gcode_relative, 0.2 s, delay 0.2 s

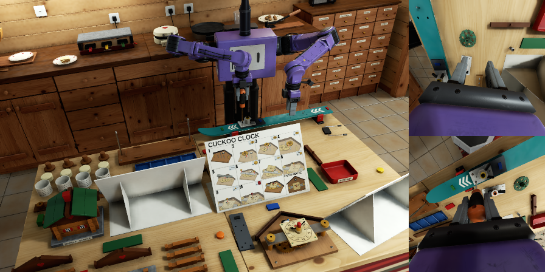R 400 -75 236, -2 2 -100, 6 100 2, 33. L 527 139 211, -1 0 -100, 100 0 -1, 42. Base. Camera 1932 -328 1078, -82 2 -57, 7 100 -6

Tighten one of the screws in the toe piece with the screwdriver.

T1 G91 G1 X-0.3 Y-0.6 Z-6.0 A0.0 B-0.1 C-1.5 S0.4
